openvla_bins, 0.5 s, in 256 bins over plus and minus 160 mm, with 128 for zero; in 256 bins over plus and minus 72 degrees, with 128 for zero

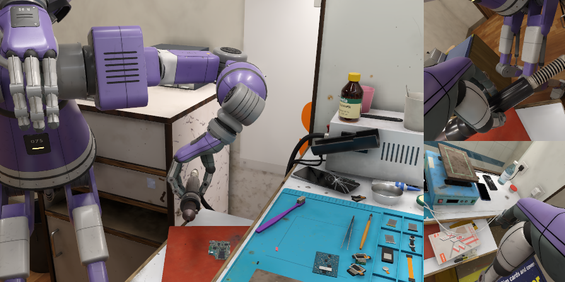R -227 -46 594, -1 93 35, 34 34 -88, 96, tips 15 -12 123, 21 106 124, 4 106 125, -13 107 122. L -42 108 947, -1 97 24, 100 2 -3, 26, tips 16 -28 123, 21 -69 125, 4 -69 124, -12 -69 122. Camera 1240, 1 -93 -36

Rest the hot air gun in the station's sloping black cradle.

128 128 128 128 128 128 255 128 128 128 128 128 128 128 128 128 128 128 128 143 107 123 125 120 121 30 128 128 128 128 128 128 128 128 128 128 128 128
